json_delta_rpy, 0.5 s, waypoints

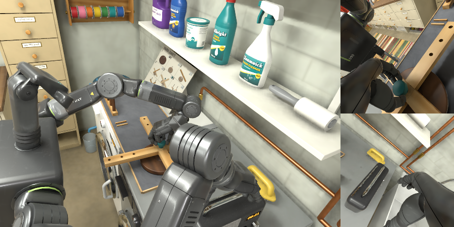R 438 -401 333, 0 0 -100, 100 0 0, 96, tips 15 -12 123, 21 106 124, 4 106 125, -13 107 122, -28 104 102. L 500 30 117, 0 0 -100, 90 -43 0, 31, tips 13 -23 124, 24 -68 125, 6 -69 125, -11 -43 56, -22 -42 51. Base. Camera 167 -611 762, 41 72 -57, 89 -44 8

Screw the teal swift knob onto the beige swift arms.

{"right": {"position": {"x": 0.8, "y": 0.7, "z": -0.3}, "rotation": {"roll": -0.1, "pitch": 0.1, "yaw": 0.0}}, "left": {"position": {"x": 0.9, "y": 1.9, "z": -1.5}, "rotation": {"roll": -0.2, "pitch": -0.1, "yaw": 48.6}, "grip": 0.48, "thumb": {"thumb_x": 1.4, "thumb_y": 7.5, "thumb_z": 0.1}, "index": {"index_x": -0.5, "index_y": -9.3, "index_z": 0.1}, "middle": {"middle_x": 0.1, "middle_y": -8.2, "middle_z": 0.1}, "ring": {"ring_x": 0.0, "ring_y": 0.0, "ring_z": 3.0}, "little": {"little_x": 0.0, "little_y": 1.0, "little_z": 4.0}}, "base": {"forward": 0.0, "left": -0.1, "turn_left": 0.0}}
